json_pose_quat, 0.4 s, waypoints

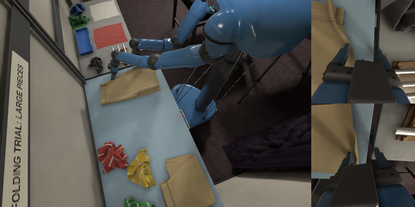R 530 -93 819, 0 0 -100, 65 -76 0, 66. L 733 34 824, 41 11 -91, 27 -96 0, 80. Base. Camera 259 707 1826, 8 -40 -91, -99 -11 -4
{"right": {"position": [0.530, -0.093, 0.819], "rotation": [0.001, -0.937, -0.348, -0.001], "gripper": 0.066}, "left": {"position": [0.733, 0.034, 0.824], "rotation": [0.028, -0.967, -0.134, -0.214], "gripper": 0.080}, "base": [0.000, 0.000, 0.000]}

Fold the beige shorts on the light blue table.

{"right": {"position": [0.530, -0.091, 0.837], "rotation": [-0.002, -0.927, -0.375, 0.002]}, "left": {"position": [0.729, 0.037, 0.843], "rotation": [0.021, -0.964, -0.173, -0.198]}}
